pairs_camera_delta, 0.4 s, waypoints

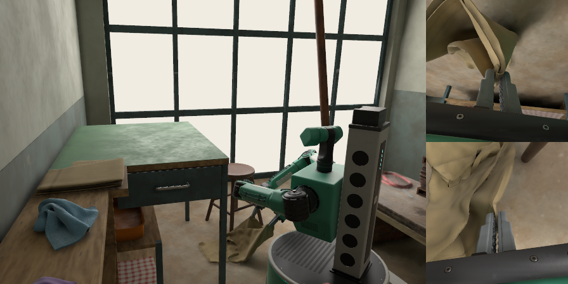R 275 504 2141, -41 90 14, 1 -15 99, 4. L 360 510 1938, -58 75 30, -11 30 -95, 8. Base. Camera 1225, 1 -97 -25

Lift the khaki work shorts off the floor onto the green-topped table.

R: position x=+0 y=-43 z=-11 grip=+2 | L: position x=+1 y=-42 z=-10 rotation rx=+0.0 ry=+0.0 rz=+0.1 grip=-4 | base forward=+0 left=+0 turn_left=+0.0
